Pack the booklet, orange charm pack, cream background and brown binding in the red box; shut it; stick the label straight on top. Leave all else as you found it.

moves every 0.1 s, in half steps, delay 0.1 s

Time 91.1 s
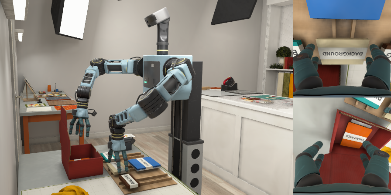C508 R411599607490595471574487434088t519450631i519553631m481553631r481447631e428514692 L468632568500600500544500410112t519571628i519430628m481430629r481571628e509545512

R470458604463442524500t500512500i500488500m500488500r500512500 Lt500496503i500503502m500502502r500496503
R460460590463442524500t500512500i500488500m500488500r500513500 L503500499t500501500i500508502m500508502r500495502
R445464564461442523500t500512500i500488500m500488500r500512500 Lt500498501i500502501m500503501
R429470538461442523500t500512500i500488500m500488500r500512500 L503498499t500493502i500507503m500508503r500491503
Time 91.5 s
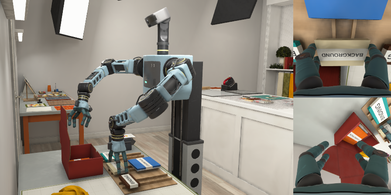C508 R405591623493584446594487468060t519465631i519540631m481540631r481461631e442516715 L468632568500600500544500410112t519569630i519434630m481434630r481569630e509545512

R413474507463444524500t500512500i500488500m500488500r500512500 L501480498t500488504i500512504m500513504r500484505
R409478483465448522500t500507500i500488500m500488500r500512500 L496456499t500490503i500513504m500514504
R424482469473460518500t500505500i500489500m500489500r500511500 L482432503i500513504m500514504
R447486470479472514500i500497499m500497499r500503499 L465416510i500513504m500514504
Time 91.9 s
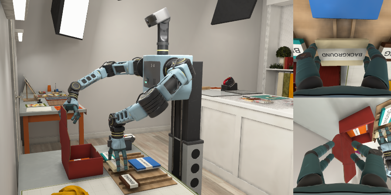C508 R389587622503571429600496501036t519475631i519527631m481527631r481473631e439520711 L466626568500600500544500410112t519565631i519435631m481435631r481565631e508543510

R473492481t500507499i500492498m500493498r500507498 L443410519
R492496491494494504500t500501500i500497500m500497500r500502500 L425416530
Rt500504499i500492499m500492499r500508499 L409438546
Rt500500501i500499500m500500501r500500501 L400462555
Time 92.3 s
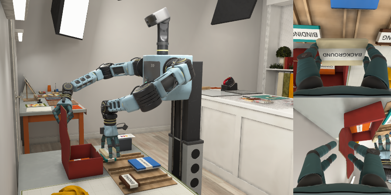C508 R385586620506567426600500507026t519479631i519521631m481522630r481478630e437522708 L454611573500600500544500410111t519564631i519437632m481437632r481564631e500538515

Rt500499501i500501501m500500501 L391484555
Ri500502501m500502501r500498501 L386496545
L386502526501504503500
L394504507
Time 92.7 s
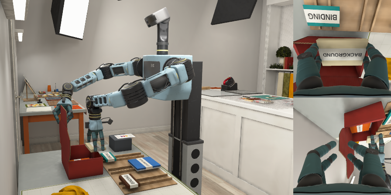C508 R385586620505567426600500507028t519478632i519522631m481522631r481478631e437522708 L431610581501600500543499410110t519564631i519437632m481438632r481564631e488538530

L415504495501504503500
L440504491499504504500
L467502491
hold
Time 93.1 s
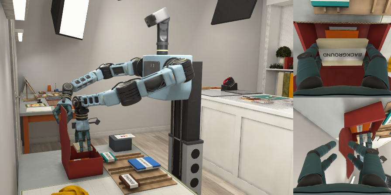C508 R385586620505567426600500507028t519478632i519522631m481522631r481478631e437522708 L421610581501600500541500409110t519564631i519437632m481438632r481564631e483538539

hold
hold
hold
hold
hold
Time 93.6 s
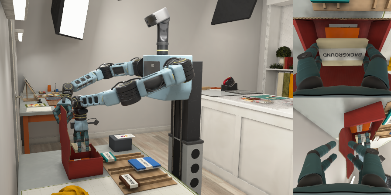C508 R385586620505567426600500507028t519478632i519522631m481522631r481478631e437522708 L420611580500600500541500409110t519564631i519437632m481438632r481564631e483538539

R505498497 L503498497
Lt500494502i500509502m500510503
hold
hold
L497518495500502500500
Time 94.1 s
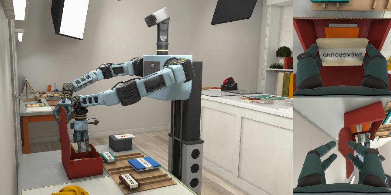C508 R386586619505567426600500507028t519478632i519522631m481522631r481478631e437522708 L420610580500600500541500409110t519564631i519437632m481438632r481564632e483538539

L492538493500504500500
L492562493e495522534
L495576496e498528539
L499570497
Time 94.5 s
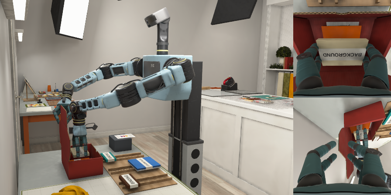C508 R386586619505567426600500507028t519478632i519522631m481522631r481478631e437523708 L419620579500600500539499408110t519564631i519437632m481438632r481564632e483541544

L499556497
L499542496
L499530496t500495501i500507502m500508502r500492502
L501518498t500498501i500502501m500503501r500497501
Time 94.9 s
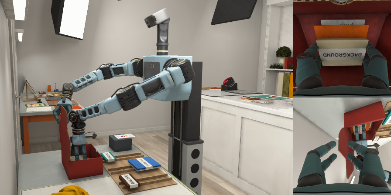C508 R386586619505567426600500507028t519478632i519522631m481522631r481478631e437523708 L418629579500600500539500408110t519564631i519437632m481438632r481564632e483545549

L503506499t500501500i500499500m500499500r500501500
Lt500503499i500497499m500497499r500503499
Lt500505498i500495498m500495498r500505498
Lt500510494i500489494m500489494r500510494
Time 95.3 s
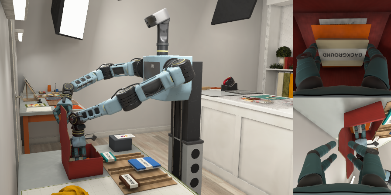C508 R386586619505567426600500507028t519478632i519522631m481522631r481478631e437523708 L418630579500600499539499408112t519567630i519434631m481434631r481567630e483546550

Lt500509495m500489494
Lt500505497i500493497m500493496r500505497
L504494499i500498499m500498499
L504476499
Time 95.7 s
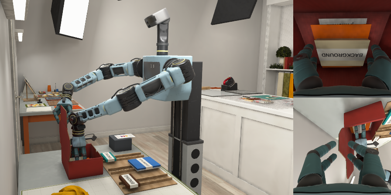C508 R386586619505567426600500507028t519478632i519522631m481522631r481478631e437523708 L418630579500600500539500408112t519575626i519425626m481425626r481575626e483546550

L504450499
L509416499
L519398494t500496502i500504502m500504502r500496502
L545412473t500497502i500506503m500507503r500495503e515460415
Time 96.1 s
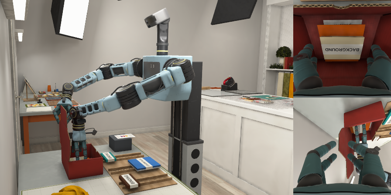C508 R385586619505567426600500507028t519478632i519522631m481522631r481478631e437523708 L419618578499600499539500408112t519574626i519426626m481426627r481574626e483541542

L574442448t500496502i500503502m500504502r500496502e536470396
L596474431501498498500t500498501i500504502m500505502r500496502e555482390
L607492426t500501500i500499500m500499500r500501500e571490393
L610500422t500497501i500505502m500504502r500495502e578494404
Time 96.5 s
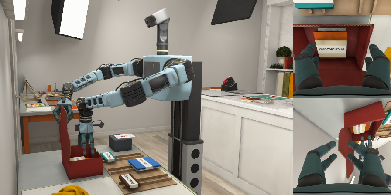C508 R386586619505567426600500507028t519478632i519522631m481522631r481478631e437523708 L433611568499600500540500408112t519571628i519430629m481431629r481570629e492537522

L610502422501498496500t500493503i500511504m500511504r500488504e584492412
L610502422t500499501i500499500m500499500r500501500e589488420
L609502424501496498500r500504499
L609506424
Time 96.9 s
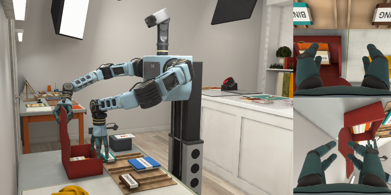C508 R386586619505567426600500507028t519478632i519522631m481522631r481478631e437523708 L452611555499600500541500409112t519569629i519433630m481433630r481567630e508535507

L610512422
L607522424i500499499r500501499
L605532425m500499499
L596540431
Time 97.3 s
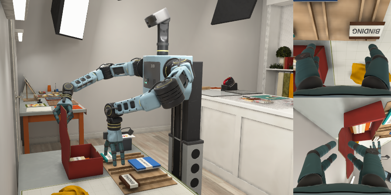C508 R386586619505567426600500507028t519478632i519522631m481522631r481478631e437523708 L470614541499600500542501409112t519570629i519430629m481430629r481570629e528532498

L587542440499498497500
L568538453
L549530468
L526518483
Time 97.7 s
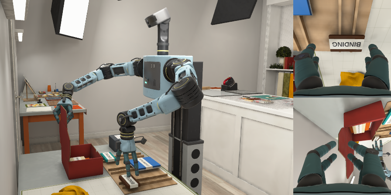C508 R386586619505567426600500507028t519478632i519522631m481522631r481478631e437523708 L484622532500600500543500410112t519570629i519430629m481430628r481570629e541531496

L513506494
L503500499500500500500
hold
hold
hold
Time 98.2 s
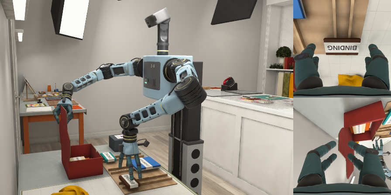C508 R386586619505567426600500507028t519478632i519522631m481522631r481478631e437523708 L484622531500600500543500410112t519570629i519430629m481430628r481570629e542531496

hold
hold
L501498503
hold
hold
L502500501
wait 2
L502512501
L503524499
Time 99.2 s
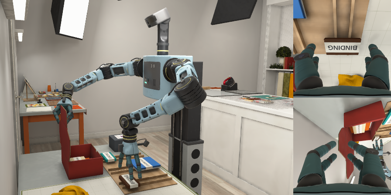C508 R386586619505567426600500507028t519478632i519522631m481522631r481478631e437523708 L484622531500600500543500409112t519570629i519430629m481430628r481570629e542531496

L503536499
L503540499t500497502i500503502m500503502r500497502e482512505
L503536499t500495502i500505502m500505502r500495502
L503530499t500498501i500502502m500503502r500498502
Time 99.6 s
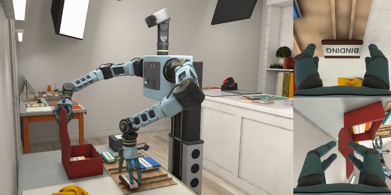C508 R386586619505567426600500507028t519478632i519522631m481522631r481478631e437523708 L484629531500600500543500409112t519569630i519431629m481430629r481569629e539534496

L502518501
hold
hold
Lt500495501i500505501m500504501r500495501
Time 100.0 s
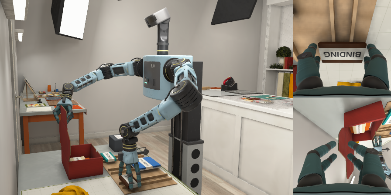C508 R386586619505567426600500507028t519478632i519522631m481522631r481478631e437523708 L484632531500600500543500410112t519568630i519432631m481433631r481568631e538535497

Li500508502m500506502r500492502
Li500504500m500504500r500496500
Lt500498501i500506501m500506502r500494501
Lt500494502i500512503m500511503r500488503
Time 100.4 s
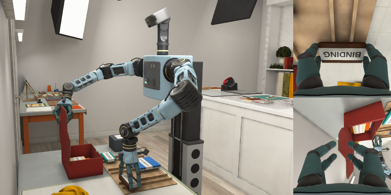C508 R386586619505567426600500507028t519478632i519522631m481522631r481478631e437523708 L484632531500600500543500410109t519563631i519438632m481437632r481563631e538535497

Lt500491503i500516504m500515504r500484504
hold
Lt500492502i500514503r500484503
Li500514503m500513503
Lt500493502
L502496501
L502480501
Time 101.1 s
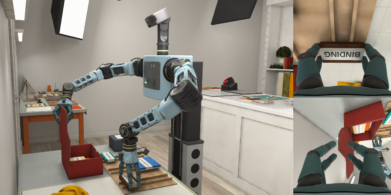C508 R386586619505567426600500507028t519478632i519522631m481522631r481478631e437523708 L484632531500600500543500410103t519560633i519441633m481441633r481559633e538534497

L497458503
L483438513
L465424529
L448422544
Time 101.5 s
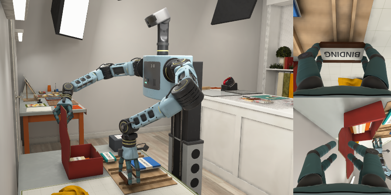C508 R386586619505567426600500507028t519478632i519522631m481522631r481478631e437523708 L482624532500600500543500410102t519559633i519441633m481441633r481559633e539532496

L433424556
L423438567
L419454579e399504526
L417474586
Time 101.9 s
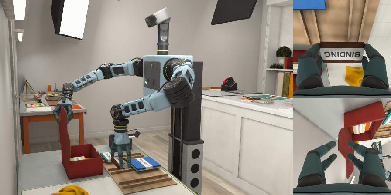C508 R386586619505567426600500507028t519478632i519522631m481522631r481478631e437523708 L468611544500600500543500410102t519559633i519441633m481441633r481559633e525532498

L418486591
L419496593
L419498593
L419500593
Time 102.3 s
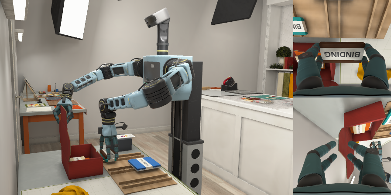C508 R386586619505567426600500507028t519478632i519522631m481522631r481478631e437523708 L453609561501600500543499409102t519559633i519441633m481441633r481559633e506535509

L418500589e412512583
L410502582501502503500e418508589
L402502569
L398502549501504503500
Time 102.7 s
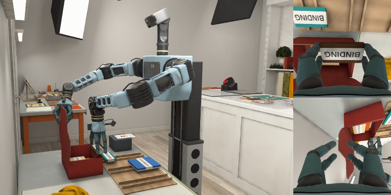C508 R386586619505567426600500507028t519478632i519522631m481522631r481478631e437523708 L437610576501600500542499409102t519559633i519441633m481441633r481559633e491537524

L403504531501504503500
L422504514501504503500
L444502505501504504500
L469500498
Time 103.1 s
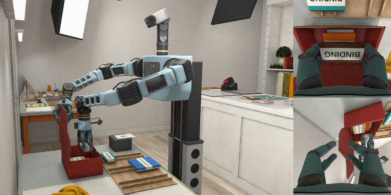C508 R385586619505567426600500507028t519478632i519522631m481522631r481478631e437523708 L423610580502600500540500408102t519559633i519441633m481441633r481559633e483538538

L489500496
L499500496499500502500
hold
hold
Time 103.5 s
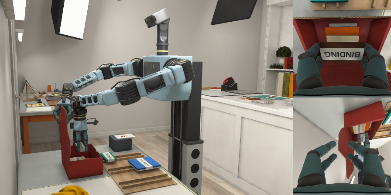C508 R386586619505567426600500507028t519478632i519522631m481522631r481478631e437523708 L420610580500600500539500408102t519559633i519441633m481441633r481559633e483538539

L499516497
L495532496
L495550496
L499558497499498502500
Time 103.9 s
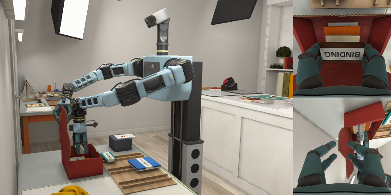C508 R386586619505567426600500507028t519478632i519522631m481522631r481478631e437523708 L419615580500600500539500408102t519559633i519441633m481441633r481559633e483540542

L501554498t500495501i500514502r500485503
L499544496
L499532497
L499524497500500500500t500496501i500510502m500508502r500489502
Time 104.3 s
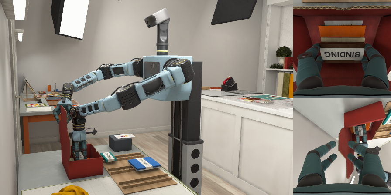C508 R386586619505567426600500507028t519478632i519522631m481522631r481478631e437523708 L418624579500600500540500408102t519560633i519442633m481441633r481559633e483544546

L501514498t500499501i500503501m500503501r500496501
Lt500501500i500499500m500499500r500501500
Lt500503499i500497500m500497499r500503500
Lt500504498i500495499m500495498r500504499
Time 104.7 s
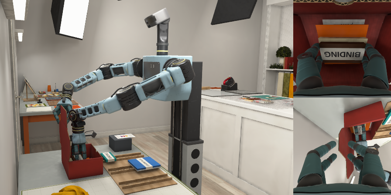C508 R386586619505567426600500507028t519478632i519522631m481522631r481478631e437523708 L418626579500600500540500408107t519562632i519439632m481439633r481562632e483545548

hold
hold
Lt500502500i500497499m500497500r500503499
Lt500503499i500496498m500497499r500504498
Lt500503499i500496498m500496499r500504498
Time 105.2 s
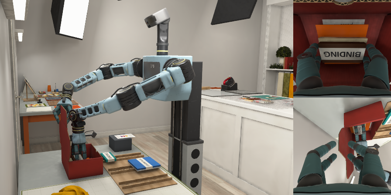C508 R386586619505567426600500507028t519478632i519522631m481522631r481478631e437523708 L418626579500600500540500408112t519566631i519434631m481434631r481566631e483545548

Lt500503499r500503499
Lt500502499i500498499m500498499r500502499
L503496499
L504478499m500499499
L506454500t500494502i500505502m500508501r500495502e495476477
